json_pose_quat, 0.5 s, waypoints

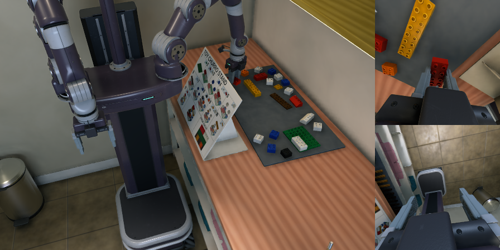R 321 -134 224, 0 0 -100, 0 -100 0, 94. L -95 522 73, -10 -3 -99, 40 -91 -1, 30. Base. Camera 1152 -14 975, -73 17 -66, 27 96 -6
{"right": {"position": [0.321, -0.134, 0.224], "rotation": [0.001, 1.000, 0.000, 0.000], "gripper": 0.094}, "left": {"position": [-0.095, 0.522, 0.073], "rotation": [0.005, 0.977, 0.207, -0.053], "gripper": 0.030}, "base": [0.000, 0.000, 0.000]}

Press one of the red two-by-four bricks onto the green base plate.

{"right": {"position": [0.322, -0.134, 0.224]}, "left": {"position": [0.102, 0.570, 0.079], "rotation": [0.001, 0.992, 0.115, -0.048], "gripper": 0.000}}
